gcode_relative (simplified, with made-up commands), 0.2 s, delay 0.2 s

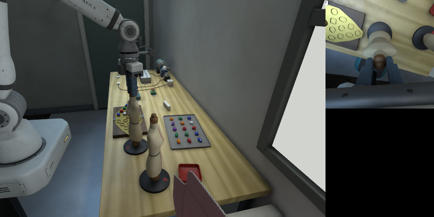R 462 116 277, 0 0 -100, 47 -88 0, 24. Base. Camera 490 -572 562, 12 88 -47, 99 -13 1

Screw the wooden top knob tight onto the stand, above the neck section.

G91 G1 X0.0 Y0.0 Z0.0 A0.0 B0.0 C1.0 S38.7
